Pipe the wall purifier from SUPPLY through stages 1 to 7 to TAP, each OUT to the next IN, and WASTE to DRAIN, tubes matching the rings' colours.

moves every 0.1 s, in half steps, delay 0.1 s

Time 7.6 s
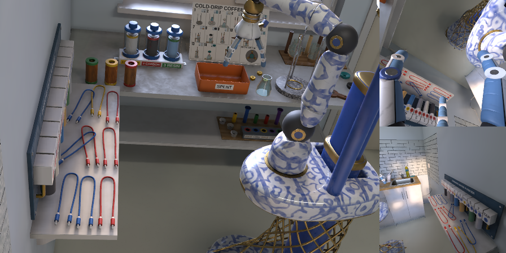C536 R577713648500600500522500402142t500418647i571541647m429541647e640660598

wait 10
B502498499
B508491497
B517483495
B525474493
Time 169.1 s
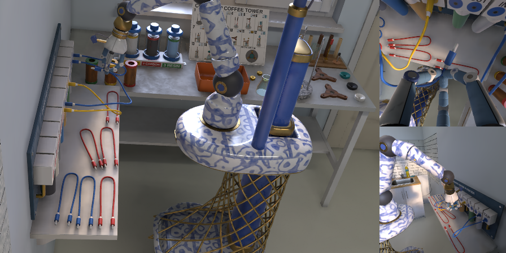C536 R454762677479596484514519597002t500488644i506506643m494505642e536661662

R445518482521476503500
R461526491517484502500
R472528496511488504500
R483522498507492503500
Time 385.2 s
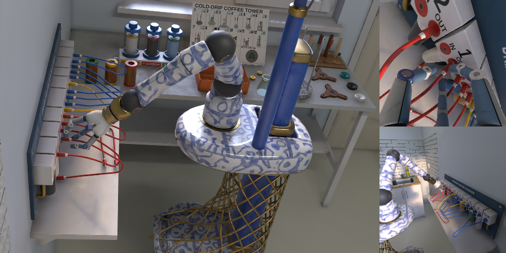C536 R441770576426567493458462583030t500477646i520511647m480511647e547674588

Rm501502500
Rt500502500i497499500m503500500
Rt500504500i495498500m505498500
Rt500504500
Rt500504500i500500499m505498500
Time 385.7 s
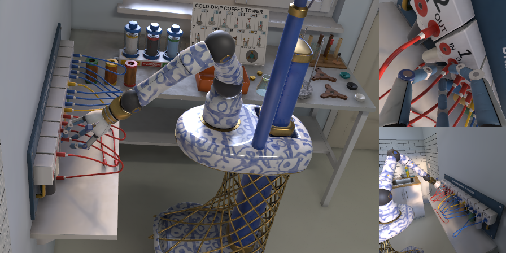C536 R440771577426567493458462583027t500479646i519511647m481510647e547674588

Rt500504500i500500499m505498500
Rt500504500m505498500
Rt500504500m505498500
Rt500504500m505498500
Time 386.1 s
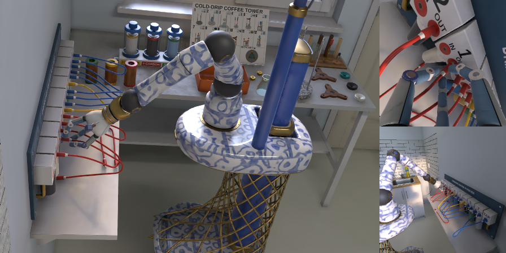C536 R440771577426567493458462583019t500484646i519511647m487507647e547674588

Rt500504500m505498500
Rt500504500m505497500
Rt500499500m505497500
Rt500505498i493497498m506496497
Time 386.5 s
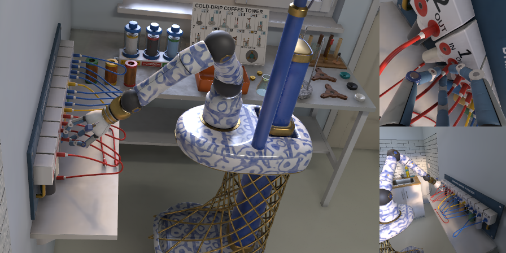C536 R440771577426567492458462583014t500488647i519511647m492505647e547674588

Rt500512494i484491493m515491490
Rt500515492i481490490m518490486
Rt500515492i480489489m519489486
R494504499t500516491i478488488m520487484
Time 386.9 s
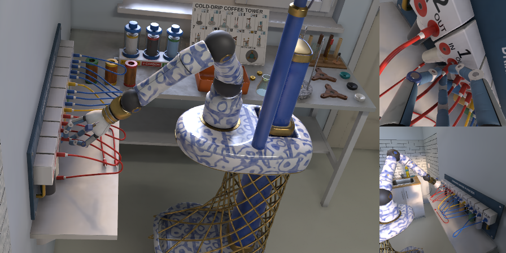C536 R440770577426566492458462583010t500489646i518510646m494505647e547674589

R487504499t500517490i477487487m522486482
R484506500t500518489i477487486m523486481
R478506501
R473508500
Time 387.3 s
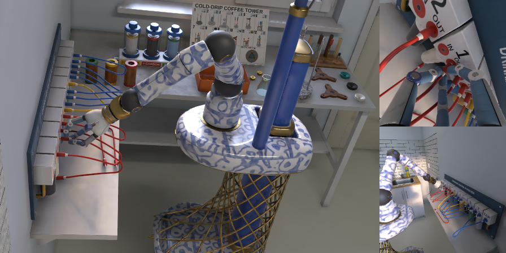C536 R440770577425566492458462583009t500490646i516509645m493504646e547674588

R471508500
R471510499
R469510499
R467510499
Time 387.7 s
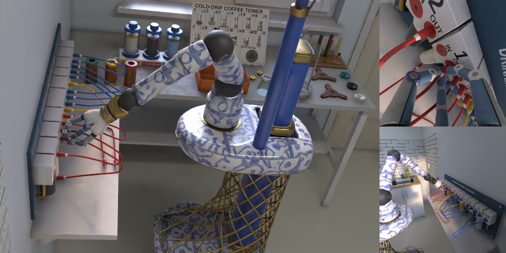C536 R439770577425566492458462582009t500488646i515508643m492500646e545675589

R473510498i480489490m525490483
hold
hold
R479508499
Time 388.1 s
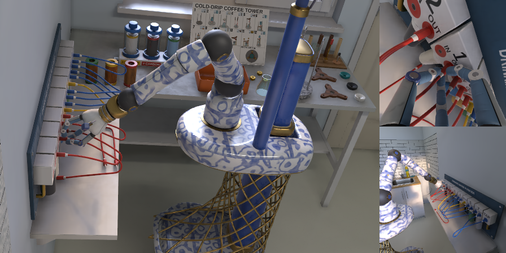C536 R438770577425566492458462582009t500488646i515508643m491500646e544675589

R487508499
R496508499
R502508500
R504508499
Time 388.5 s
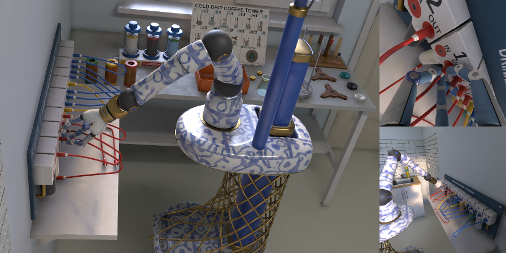C536 R438770577425566492458462583009t500488646i515508644m492501646e545674589

R504506499
hold
hold
R500500500500500500500
hold
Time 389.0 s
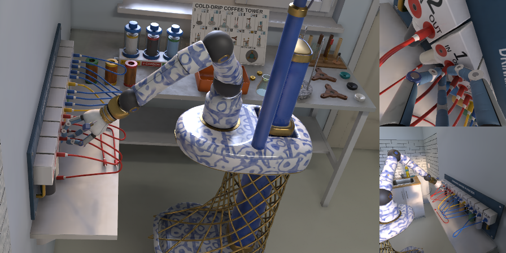C536 R438770577425565492459462583009t500489646i516509644m493502646e546675589

hold
hold
R500500500500500500500
hold
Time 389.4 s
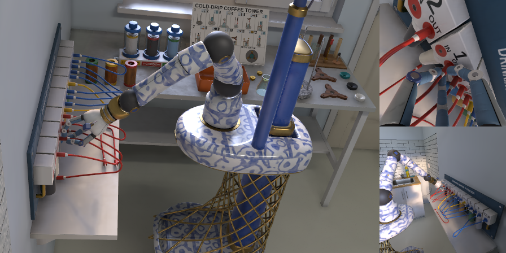C536 R438770577424565492459462583008t500489646i515509644m492502646e546675588

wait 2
Ri479488488m523489483
R504504499501500496500t500512493i485491492m516493489
R506506499501500494500t500500498i494497499m501501497
R504506499501500494500t500493500i500500501m492506500
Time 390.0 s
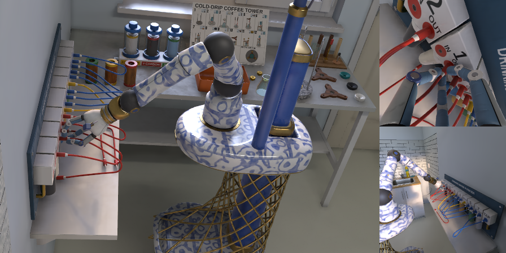C536 R438770577424564492459462583009t500489646i515509645m493503646e547675588

R504506499t500492501i501500502m491507501
Rt500492501m490506501
Rt500497501m492505501
Rm493503501
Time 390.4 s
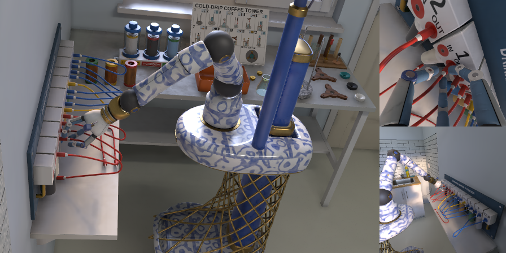C536 R439770576425566492458463583022t500481647i517511647m486509646e546675588

R500502502t500501500i499497500
R503500503
R507496503501498498500
R513482505504492493500i498497499
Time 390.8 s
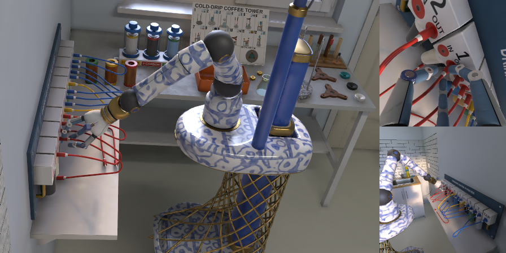C536 R439770576425566492458463583024t500481647i518511647m483511646e546674589

R523468503509486488500m496500501
R544464494514478480500i499500499m498500501
R563470481518470473500i500501500m500500501
R575484470522466470500m503499500
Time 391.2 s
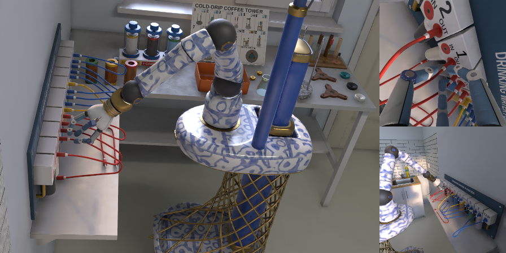C536 R445765576432573489447462575024t500481647i516508647m480511647e548667598

R579496461522466470500m504499499
R584502456521466468500
R583504458521466468500
R572504465518470473500
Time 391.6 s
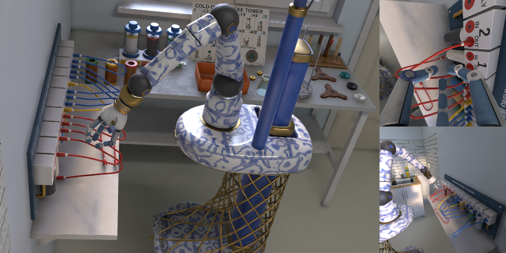C536 R462764568452587488423465553023t500481647i516509647m483510647e549661609

R559504470513476478500
R542502478510484483500
R527502485507490488500
R514502491503494493500
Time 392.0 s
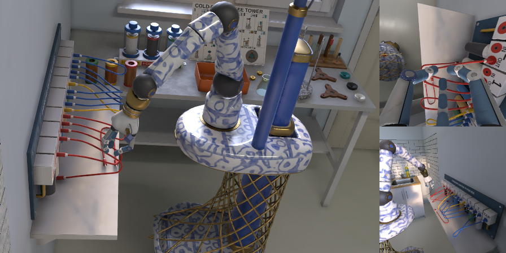C536 R476765563468594491410473534022t500481647i516509647m483510646e549660610

R505500497501496498500
R502500500
hold
hold
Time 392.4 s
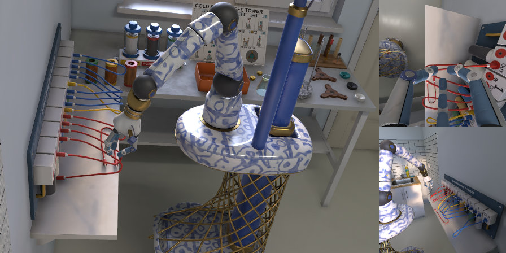C536 R478765561471595492408475531022t500481647i516509647m483510646e549661610

hold
R497500488502510501500
R494504475509520504500
R490510457514534507500
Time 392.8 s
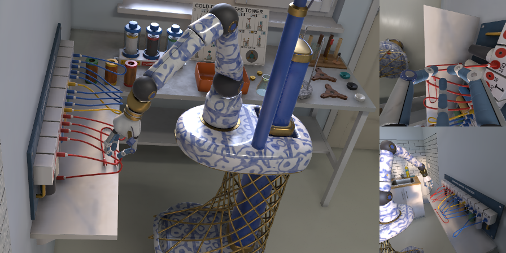C536 R477765560471595495410474535022t500481647i516509647m483510646e549661608

R487514445518544508500
R486516442519548512500
R484520448520546514500
R479526462517546519500
